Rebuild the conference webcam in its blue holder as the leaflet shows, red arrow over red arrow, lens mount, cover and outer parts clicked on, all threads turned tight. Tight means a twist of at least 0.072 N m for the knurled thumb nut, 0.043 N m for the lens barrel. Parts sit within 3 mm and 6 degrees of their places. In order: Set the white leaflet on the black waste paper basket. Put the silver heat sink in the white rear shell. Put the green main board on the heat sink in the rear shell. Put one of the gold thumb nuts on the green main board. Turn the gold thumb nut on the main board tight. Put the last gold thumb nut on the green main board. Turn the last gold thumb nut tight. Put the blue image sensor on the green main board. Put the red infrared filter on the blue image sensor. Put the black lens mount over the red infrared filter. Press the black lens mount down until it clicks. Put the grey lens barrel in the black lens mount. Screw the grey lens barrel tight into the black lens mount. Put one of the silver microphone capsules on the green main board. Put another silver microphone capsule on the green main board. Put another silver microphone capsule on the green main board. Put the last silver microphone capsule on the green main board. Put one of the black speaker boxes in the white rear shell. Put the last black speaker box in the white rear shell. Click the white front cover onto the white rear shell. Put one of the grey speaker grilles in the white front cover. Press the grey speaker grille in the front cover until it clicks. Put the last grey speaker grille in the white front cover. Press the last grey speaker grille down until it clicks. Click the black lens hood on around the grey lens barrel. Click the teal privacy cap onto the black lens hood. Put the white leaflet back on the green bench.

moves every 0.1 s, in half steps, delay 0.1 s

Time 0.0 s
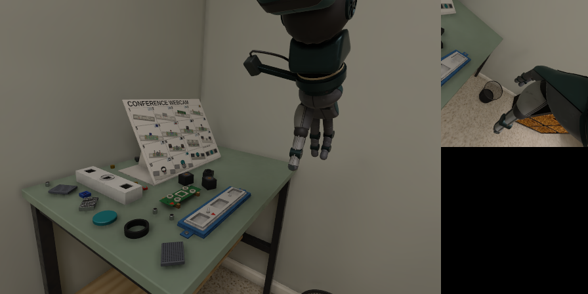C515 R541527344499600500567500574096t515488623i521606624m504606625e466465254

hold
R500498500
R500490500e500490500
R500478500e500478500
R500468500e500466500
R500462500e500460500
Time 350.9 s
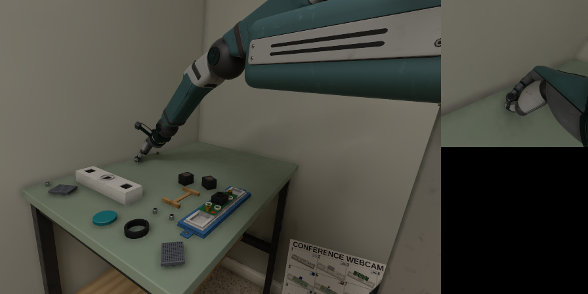C515 R419578471443582495490500600007t515531624i515562625m507544567e502483395

R500478500
R502460499m500500497
R511460489
R525472476
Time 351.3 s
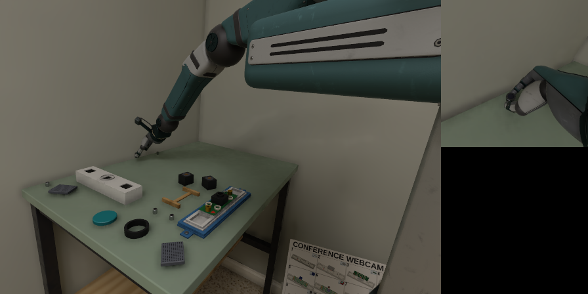C515 R420572470443582495490500600007t515531624i515562625m507544564e500470397

R545484456500502500500m500501499
R564490438
R573494428
R576496423
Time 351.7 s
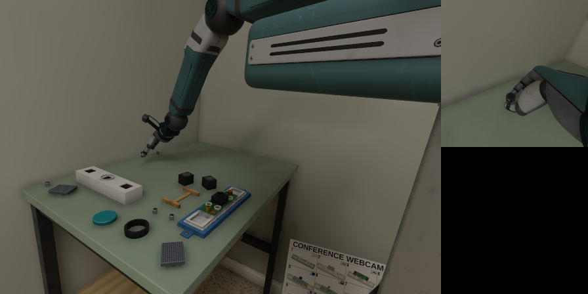C515 R433569459442582496491499600008t515531624i515562625m507545563e499452399

R577496421
R577496421
R577498421498502499500
R574498422
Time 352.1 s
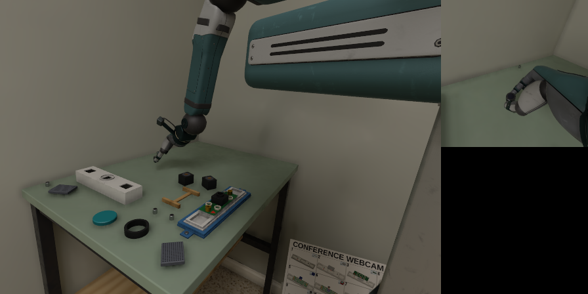C515 R448568444443582496492499600008t515531624i515562625m507545563e500443399

R574496422
R576496423
R577498421500502500500
R576498423
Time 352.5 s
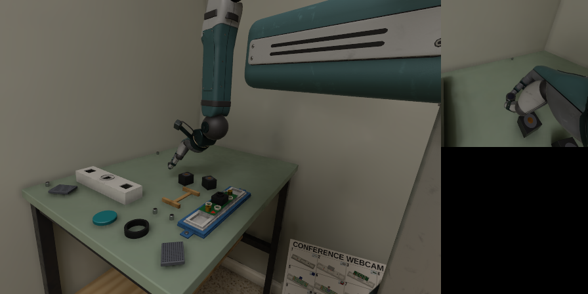C515 R465567428443582497493499600008t515531624i515562625m507545563e501438399

R576498423498502499500
R576498423498502499500
R576498423500502500500
R578498423500502500500
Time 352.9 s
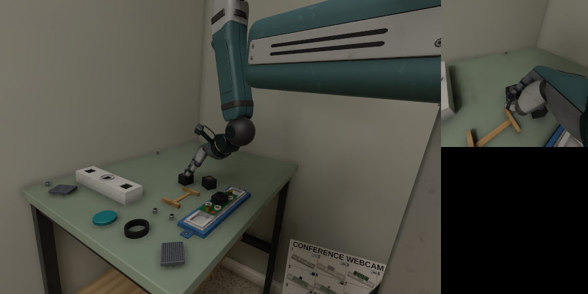C515 R484565409443582498495499600008t515531624i515562625m507545563e503440401

R578498423500504500500
R576498425500504500500
R567498433500504500500
R557500443500504500500
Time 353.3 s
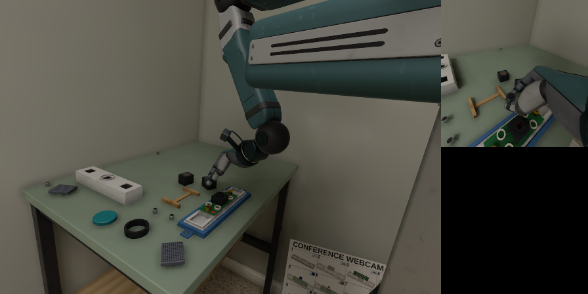C515 R498564395443582499497499600008t515531624i515562625m507545563e504446403

R537504460
R521506477
R509504488
hold
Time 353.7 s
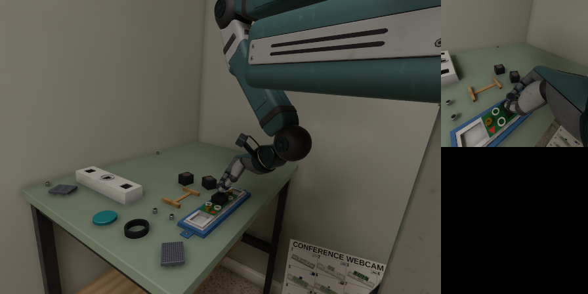C515 R506565388443582500499499600008t515531624i515562625m507545563e505455404

R502502501
hold
hold
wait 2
R500504500
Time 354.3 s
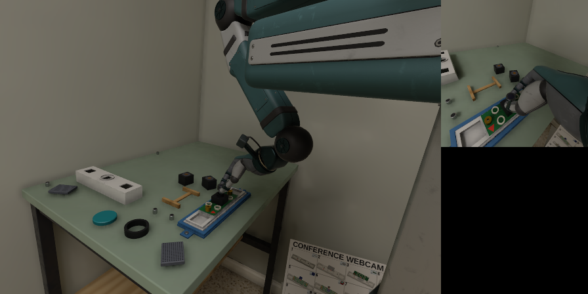C515 R506565388443582500499499600008t515531624i515562625m507545563e505456404

R498508501
R499510502
R500508500
hold
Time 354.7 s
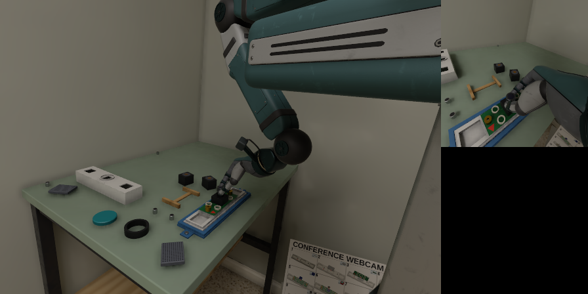C515 R506567388443582500499499600008t515531624i515562625m507545563e505457404

hold
Rt502512497
hold
R500500500499496496500t502509498i502490497
R493498502503476472500t501503499i501497499
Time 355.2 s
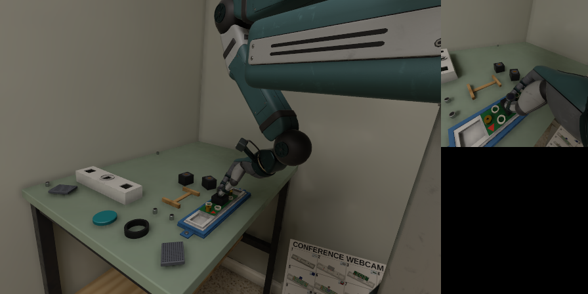C515 R506567388444583499498499600008t515531624i515562625m507545563e505457404

R488496505508450446500t500499500i500501500
R484496504517428434500t499497500i499503500
R485496500526412434500t498497500i499504500
R487496494536404441500t499498500i500503500
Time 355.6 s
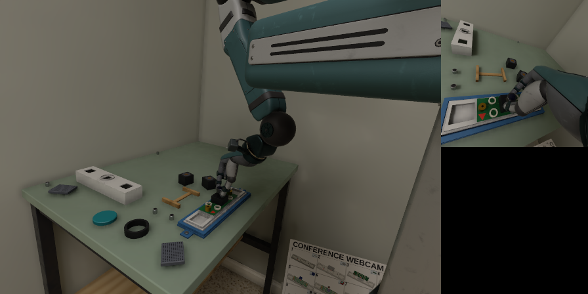C515 R505567388487599494450498587013t515527624i515565625m507545563e502438400

R490498491544402450500
R493502488553404458500i500501500m500500502
R495504486560410468500t500505500i500495500m499498511
R499504487557428480500i500495500
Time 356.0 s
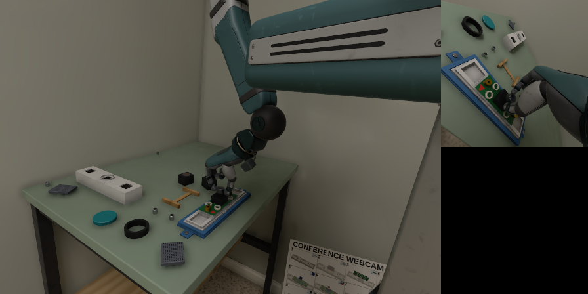C515 R504567388511594534405499532013t515527624i515566625m507544566e496440395

R503502490542452488500t500503500i500497500
R500500500502500501500t501504499i501498499m500501502
R497498510460544512500t501505498i501497498m500500497
R499496512441574521500t501507499i501494499
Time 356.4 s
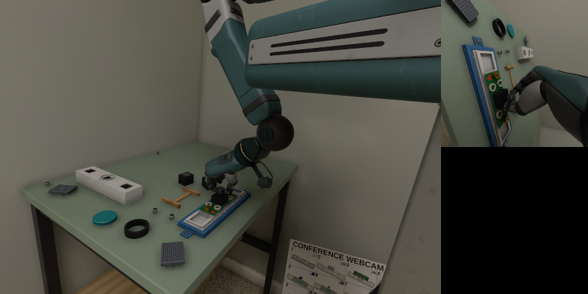C515 R504567388510592538404499528009t515529624i516563625m506543573e495441394

R503496513438590531500t501507499i500496500m500500497
R505498512446596541500m500500497
R508500508454596548500i500496499m500500497
R511502505464594557500m500500497
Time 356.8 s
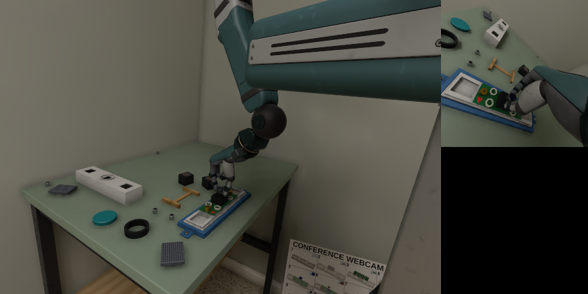C515 R505567388496600499437498578008t514530625i516563626m506543569e500436398

R516504502472590565500t501504499i500497499m500500499
R515504500484572562500t500501500i500499500m500500501
R511504499494546548500t500499500i500501500
R500500500501502502500t500497500i500503500
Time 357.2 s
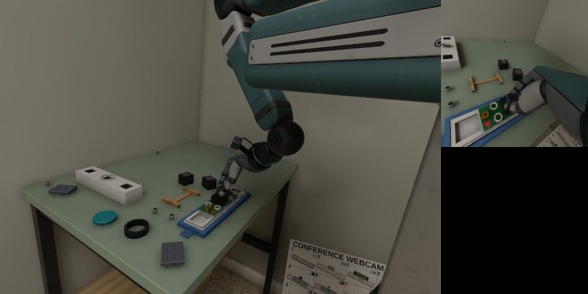C515 R505567388448585497494500600009t514529625i515563626m506543568e504454404

R493498502507458456500t500495500i500505500
R487496503519428437500
R488496499528412435500t500498500m500500501
R489496495536406441500t501500500m500500502
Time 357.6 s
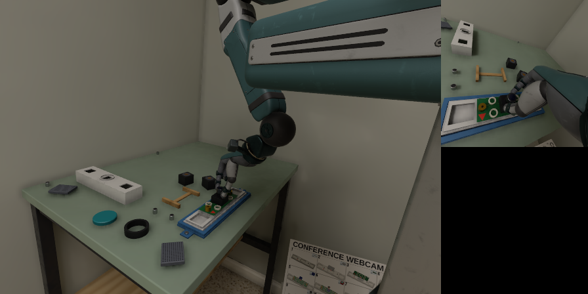C515 R505567388480598493458498591016t514525625i516568626m506543569e503442402

R490498491542404449500m500500502
R493500488553404458500m500500502
R495502486561410466500t501507500i500494500m500500504
R499504487558428478500
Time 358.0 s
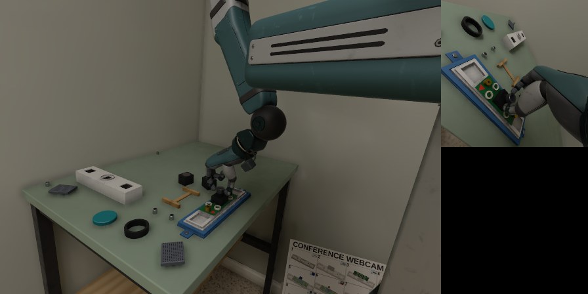C515 R505567388511596527409499540016t514525625i515569626m506543571e498437396

R501504490544452489500t501504500i500496500
R500500500502498501500t500505498i500496498m500501500
R498498508460544510500t500505498i500495498m500500497
R499496512441574521500t500507498i500494498
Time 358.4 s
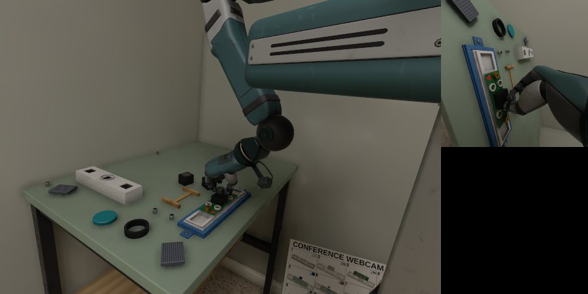C515 R504567388509590543402499522009t515529625i516563625m506543574e494445393

R503496513440590532500m500500497
R505496512446596541500t502507499m500500497
R508498508454596548500m500500497
R513502506464594557500m500500497
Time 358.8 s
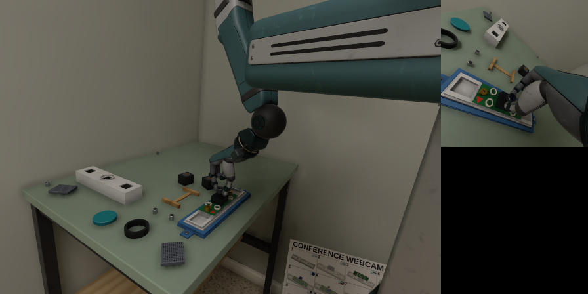C515 R505567388491599495445499583008t514530624i515562625m506544569e502437399

R516504502472588565500
R513504499484572562500
R511504499492550552500
R507502498498528531500
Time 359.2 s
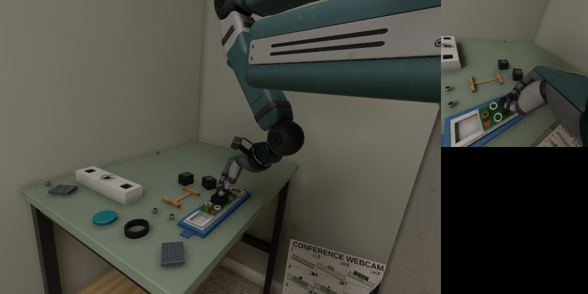C515 R505567388447585498495500600008t515530625i515562625m507544567e504454404

R504502499499510512500
hold
hold
R493498502504474470500t501505499i501496500m500500499
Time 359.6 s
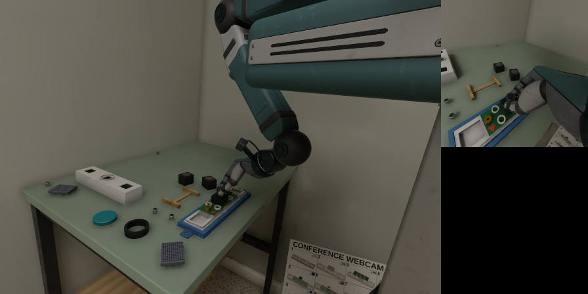C515 R506567388442582500500500600008t515530625i515563625m507544567e505457404

R489496503509446442500t500502500i500499500
R485494502518426432500t499499500i500501500m500500501
R486496498526412434500t499497500i500503500m500500501
R487498494536404441500t499496500i500504500
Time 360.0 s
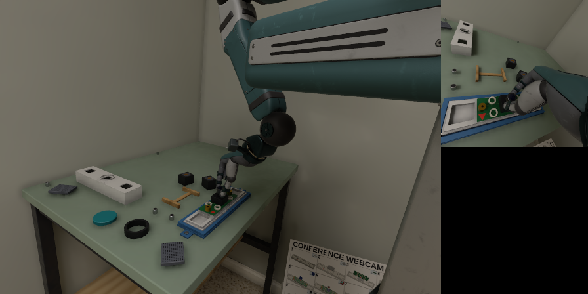C515 R505567388486599494451498587011t516528625i515564625m507544568e502438400

R490498491544402450500
R493500488553404458500m500500502
R495502486561410466500t500506499i500495500m500500507
R499504487558426478500t500508498i500496499m500500505
